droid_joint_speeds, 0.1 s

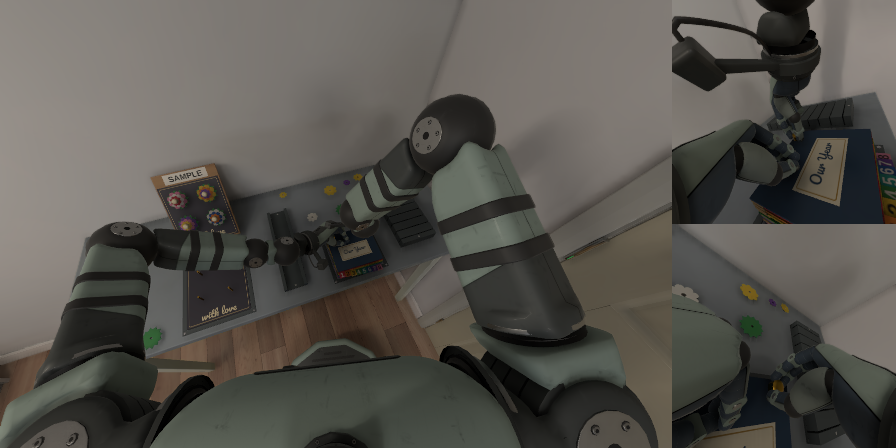R joints 117 -7 26 109 43 19 41, 495 -124 61, -1 2 -100, 91 -41 -1, 10, tips 11 27 104, 20 47 104, 5 51 105, -8 36 47. L joints 79 29 56 105 -14 23 -66, 455 -65 64, -2 -60 -80, -84 45 -31, 0, tips 13 -35 104, 20 -41 105, 6 -42 105, -9 -35 50. Torso joints 765. Base. Head -6 57. Camera 123 -6 684, 53 -5 -84, -10 -99 0

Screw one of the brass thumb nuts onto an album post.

[-0.28, -0.23, 0.27, -0.79, 0.82, -1.23, 1.18, 1.00, 0.000, 0.000, 0.000, 0.000, 0.000, 0.000, 0.000, 0.000, 0.000, 0.000, 0.000, 0.000, 0.00, 0.00, 0.00, 0.00, 0.00, 0.00, 0.00, 0.99, 0.000, 0.000, 0.000, 0.000, 0.000, 0.000, 0.000, 0.000, 0.000, 0.000, 0.000, 0.000, 0.000, 0.000, 0.000, 0.00, 0.00, 0.00]
